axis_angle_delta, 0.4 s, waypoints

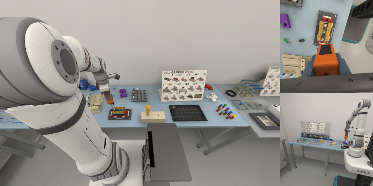R 137 -358 271, 0 0 -100, -30 95 0, 42. Base. Head -90 46. Camera -76 69 738, 0 -70 -72, -100 0 0

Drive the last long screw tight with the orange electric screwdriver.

position: 0.1 0.0 -0.2; rotation: 0.25 -0.92 -0.30 0.2; gripper: 3.2
head: 0.1 0.0
